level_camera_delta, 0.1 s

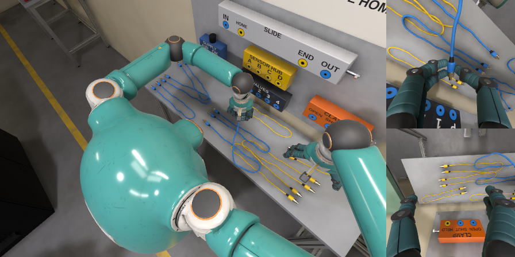R 263 615 193, 10 99 8, -69 1 73, 126, tips 0 -75 146, 12 74 147, -12 74 147. L 104 774 489, 4 100 9, -97 2 26, 10, tips 0 14 145, 12 -13 146, -12 -12 146. Base. Camera 1675, -11 86 49, 99 13 0

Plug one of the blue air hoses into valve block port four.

R500499500500500500500m500500500 L528492496500517500490t500483492i500514494m500514494 B500500500
